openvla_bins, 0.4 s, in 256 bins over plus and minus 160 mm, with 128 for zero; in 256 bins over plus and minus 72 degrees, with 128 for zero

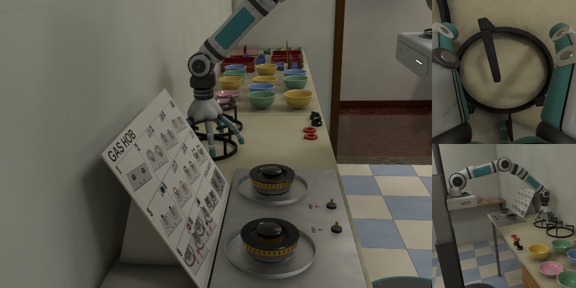R -29 0 1415, 5 93 35, -43 34 -84, 158, tips 0 -109 134, 103 -33 134, 64 88 134, -64 88 135, -104 -34 134. Base. Camera 521, -4 -93 -35

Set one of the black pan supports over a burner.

129 138 132 128 128 128 255 128 137 135 118 130 135 122 121 134 133 121 134 137 131 134 128 128 128
